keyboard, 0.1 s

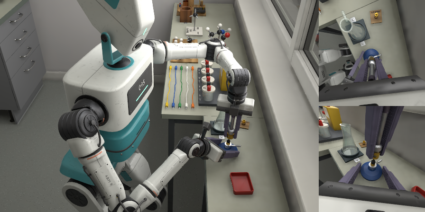R 265 951 994, 66 52 54, 63 0 -78, 82. L 271 879 997, 0 100 0, 96 0 -28, 26. Base. Camera 967, -1 60 80, 100 1 0

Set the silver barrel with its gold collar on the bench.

R> x10 L> d13 f3 w10 x26
